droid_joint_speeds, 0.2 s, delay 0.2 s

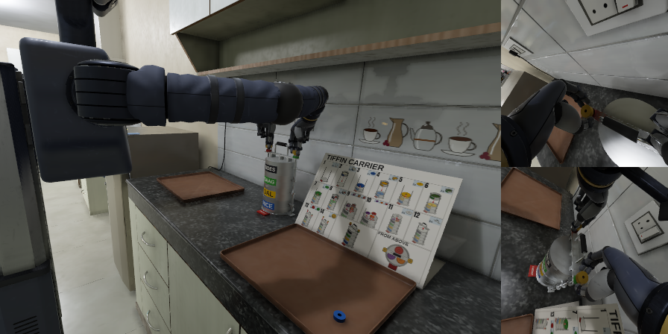R joints 89 22 -82 50 106 -65 -38, 703 -109 269, 0 0 -100, 48 88 0, 28, tips 15 25 124, 24 69 125, 6 69 126, -10 39 65, -22 40 58. L joints 91 -2 -85 45 50 -96 92, 707 47 270, 0 0 -100, -67 -74 0, 28, tips 15 -26 124, 24 -68 125, 6 -68 125, -10 -41 65, -22 -39 59. Torso joints 798. Base. Camera -25 -743 426, 61 76 -23, 78 -62 4

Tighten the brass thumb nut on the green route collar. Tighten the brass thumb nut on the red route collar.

[0.00, 0.01, 0.00, 0.00, 0.01, 0.00, -0.01, 0.70, 0.000, 0.000, 0.000, 0.000, 0.000, 0.000, 0.000, 0.000, 0.000, 0.000, 0.000, 0.000, 0.000, 0.000, 0.000, 0.00, -0.02, 0.00, -0.03, 0.00, 0.00, -0.01, 0.72, 0.000, 0.000, 0.000, 0.000, 0.000, 0.000, 0.000, 0.000, 0.000, 0.000, 0.000, 0.000, 0.000, 0.000, 0.000, 0.000, 0.000, 0.000, 0.00]
